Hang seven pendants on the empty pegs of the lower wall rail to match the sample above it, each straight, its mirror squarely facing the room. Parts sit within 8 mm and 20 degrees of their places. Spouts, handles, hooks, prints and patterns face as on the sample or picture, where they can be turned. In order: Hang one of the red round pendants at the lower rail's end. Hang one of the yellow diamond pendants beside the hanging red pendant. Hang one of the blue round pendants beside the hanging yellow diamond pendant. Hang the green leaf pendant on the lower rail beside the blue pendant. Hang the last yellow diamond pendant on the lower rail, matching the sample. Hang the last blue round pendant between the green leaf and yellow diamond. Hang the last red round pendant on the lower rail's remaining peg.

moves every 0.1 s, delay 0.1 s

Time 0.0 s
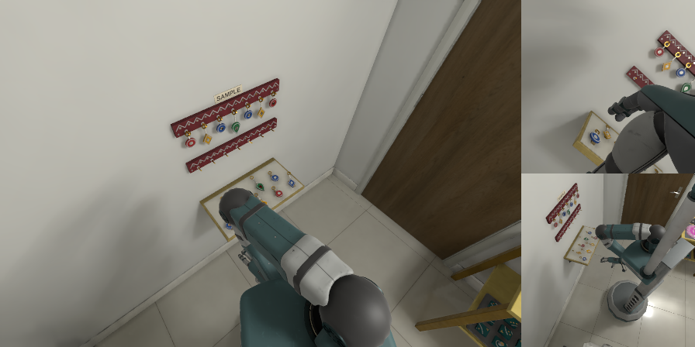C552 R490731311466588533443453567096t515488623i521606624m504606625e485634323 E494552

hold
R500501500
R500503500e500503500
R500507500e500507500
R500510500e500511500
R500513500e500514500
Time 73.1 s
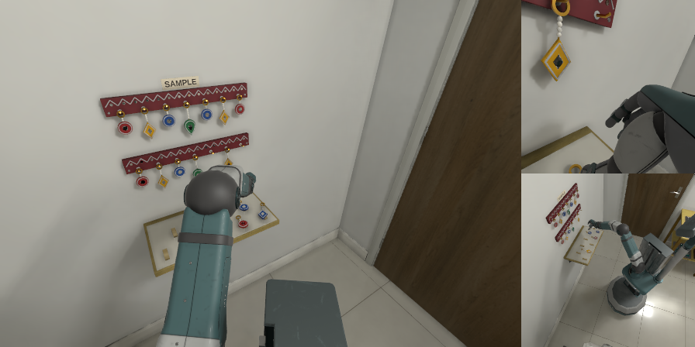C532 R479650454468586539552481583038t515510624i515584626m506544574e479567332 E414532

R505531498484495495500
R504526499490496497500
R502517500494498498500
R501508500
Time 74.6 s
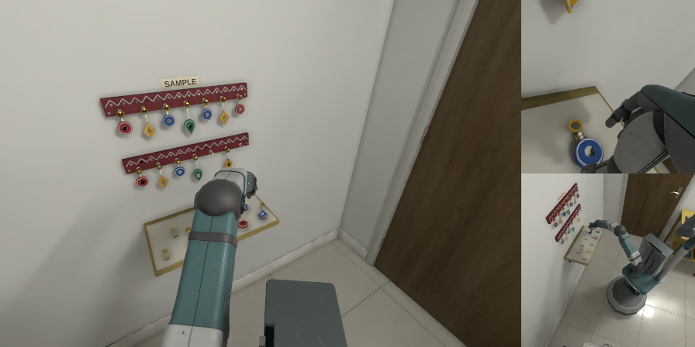C532 R481665452473596513544500590038t515510624i515584626m506544574e480576339 E414532

R498512501
R497518501
R496518502500499500500
R496516501
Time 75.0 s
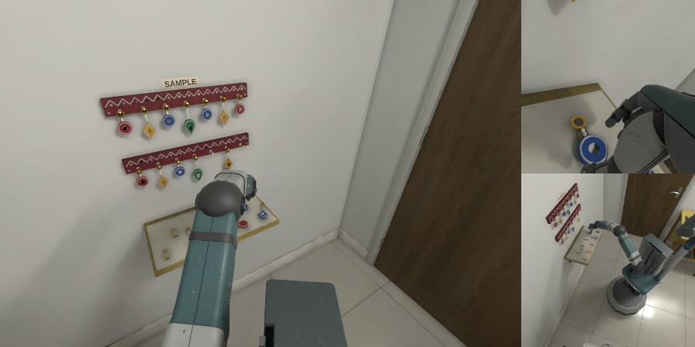C532 R481669452473595513544500590038t515510624i515584626m506544574e480578340 E414532

R498511501
R499506500
hold
hold
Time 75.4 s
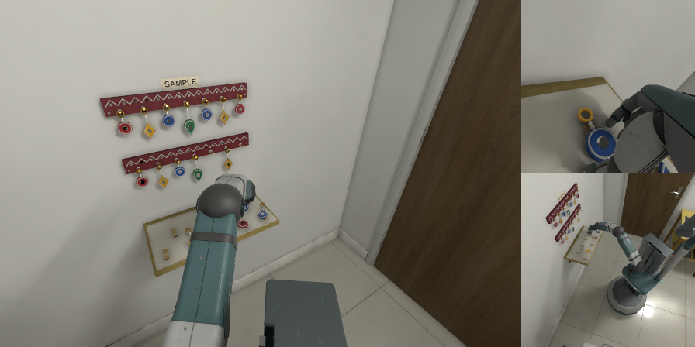C532 R480674453473596512543500590038t515510624i515584626m506544574e479581342 E414532

hold
Rt500505500i500496500
hold
Ri500496500
Rt500504500i500495500
Ri500495500
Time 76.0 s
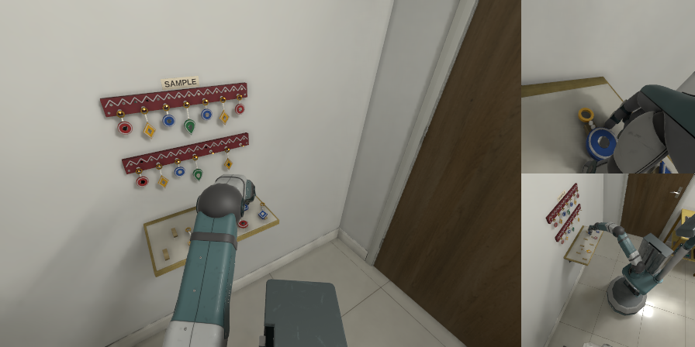C532 R480674453473596513543500590032t515514625i515580626m506544574e479581342 E414532

Rt500504500i500494500
Rt500504500i500494500
Rt500504500i500493500
Rt500502499i500496499
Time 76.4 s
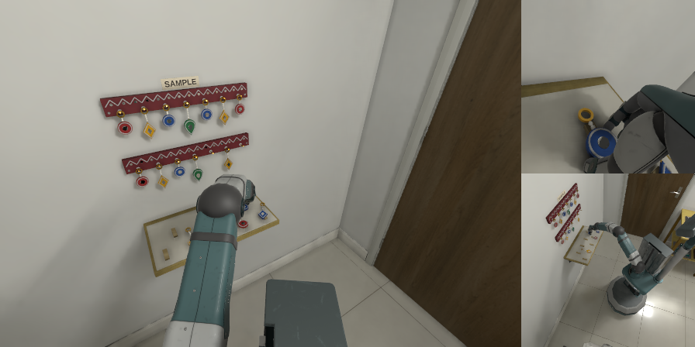C532 R480674453473596513543500590026t515518625i515574626m506544574e479581342 E414532

Rt500507499i500492498m500500499
Rt500512498i501488497m500500497
Rt501514498i502487498
R500495499502500500500t501515497i502487497m500500497
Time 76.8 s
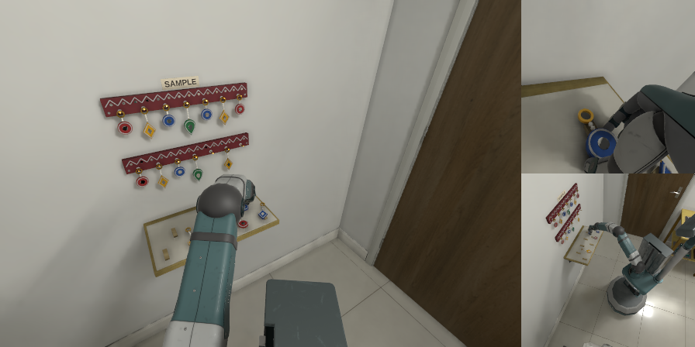C532 R480674453473596512543500590024t515518624i515572625m506544572e479581342 E414532

R499487499505501501500m500500497
R497477498509503502500m500500497
R495470497513504504500m500500497
R492465495518505506500
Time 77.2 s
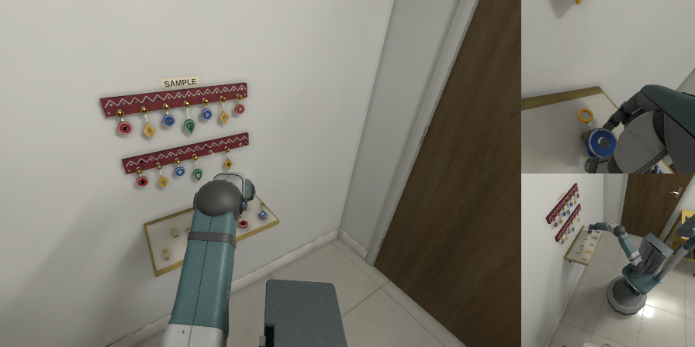C532 R479668452472593522545493589024t515519624i516572625m506544568e479577339 E414532

R489462494522506508500t501513498m501500497
R486462494525505510500
R485464495526504511500m500500497
R484467495526503511500
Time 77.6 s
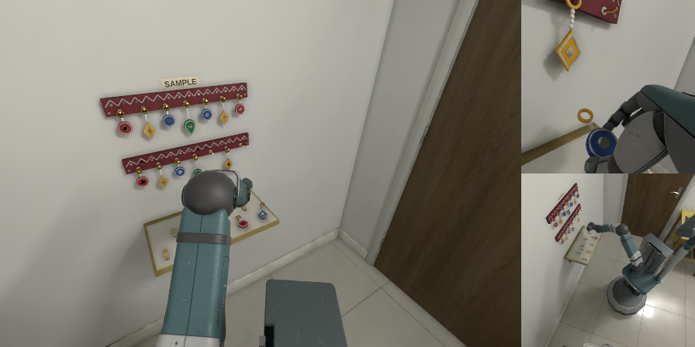C532 R474652451464578551554472579024t515519624i516572625m507544565e477567332 E414532

R484470496526502512500
R483472497527501513500m500501499
R482474499527499513500
R482476500526498513500
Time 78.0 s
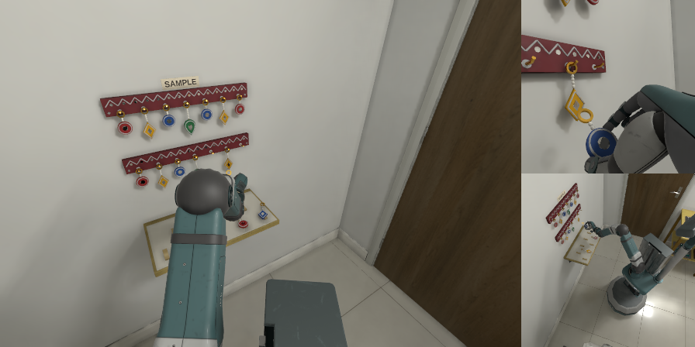C532 R467636451454542578563454563024t515519624i516572625m506545563e475566331 E414532

R482478502526496514500
R481479504526495514500
R481481506525494514500
R483484508523493512500
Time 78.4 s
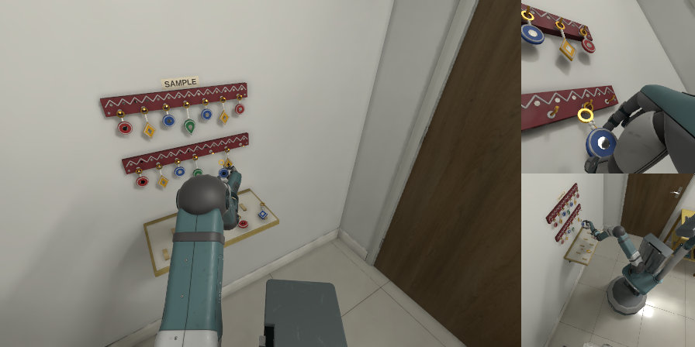C532 R460627451445509583568448551024t515519624i516572625m506545563e473572336 E414532

R484488510520493511500
R487493511516494508500
R491496511512496506500
R495499508507497503500
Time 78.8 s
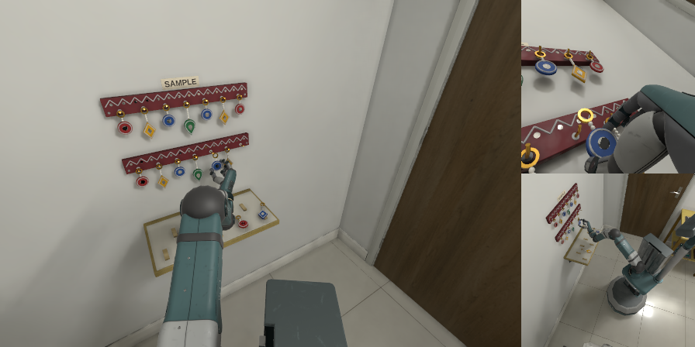C532 R453621456439478576572445542024t515519624i516572625m506545563e469586345 E414532

hold
hold
R500499499500500500500t502514498
R500500500
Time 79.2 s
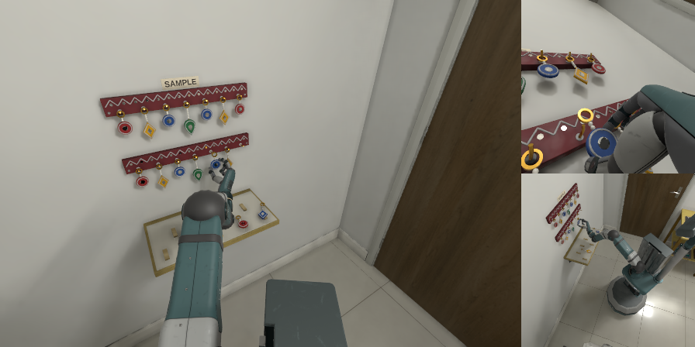C532 R453621456438475575573445542024t515519624i516572625m506545563e469588346 E414532

R499500501
R498501503
R497501506500499501500
R495502509
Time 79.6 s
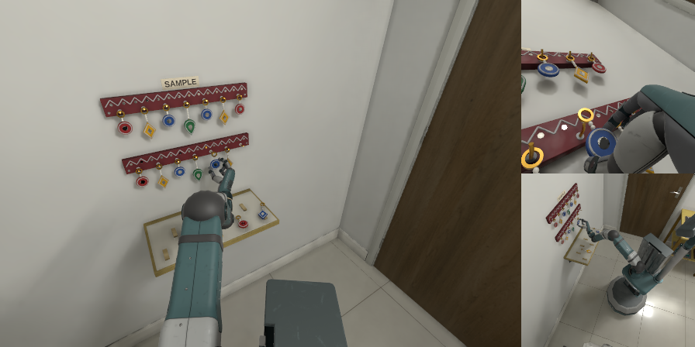C532 R452621457438475575572445542024t516519624i516572625m506545563e469589346 E414532

R494504511499499501500
R493504511499499500500
R494504511
R494504510500499500500
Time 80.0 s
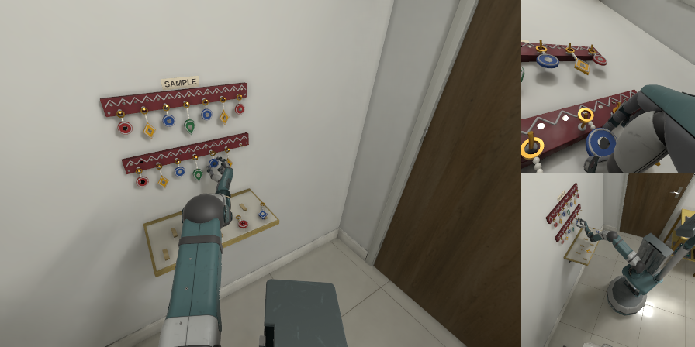C532 R449623462437475574572446544024t516519624i516572625m506545563e468594348 E414532

R496505508
R497504505
R499503503
hold
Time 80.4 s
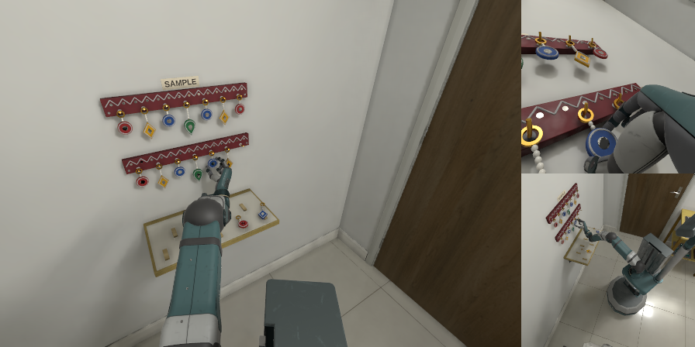C532 R448624464436475573572446544024t516519624i516572625m506545563e467597349 E414532

hold
hold
Rt500507499i500493499
Rt499500500i500499500
Rt500498500i500502500
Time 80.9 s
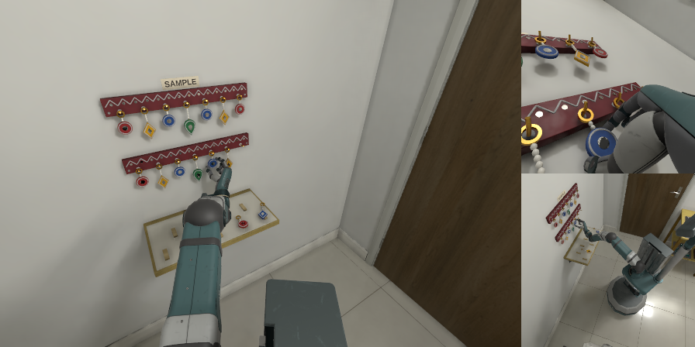C532 R448624465436475573572446544024t516519624i516572625m506545563e467597349 E414532

Rt500496500i500504500
Rt500491500i500510500m500499503
Ri500510500m500500506
Rt500496500i500507500m500500506
